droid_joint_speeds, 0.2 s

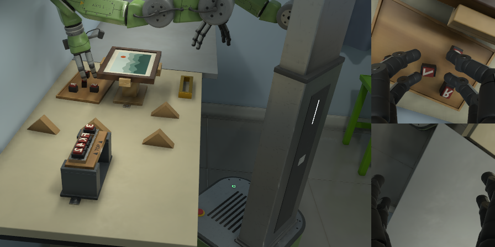R joints -17 -43 73 81 57 -144 4, 365 -110 96, 0 -1 -100, 34 94 -1, 126, tips 18 -74 147, 18 74 147, -18 74 147, -18 -74 147. L joints 31 15 50 27 56 -134 -13, 492 417 61, -13 -20 -97, -85 53 1, 34, tips 18 25 147, 18 -25 147, -18 -25 147, -18 25 147. Torso joints 739. Base. Camera -592 1201 672, 54 -67 -52, -74 -66 9

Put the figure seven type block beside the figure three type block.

[0.00, 0.00, 0.00, 0.00, 0.00, 0.00, 0.00, 0.00, 0.000, 0.000, 0.000, 0.000, 0.000, 0.000, 0.000, 0.000, 0.000, 0.000, 0.000, 0.000, -0.06, 0.03, -0.02, -0.05, 0.02, 0.01, 0.04, 0.73, 0.000, 0.000, 0.000, 0.000, 0.000, 0.000, 0.000, 0.000, 0.000, 0.000, 0.000, 0.000, 0.000, 0.000, 0.000, 0.00]
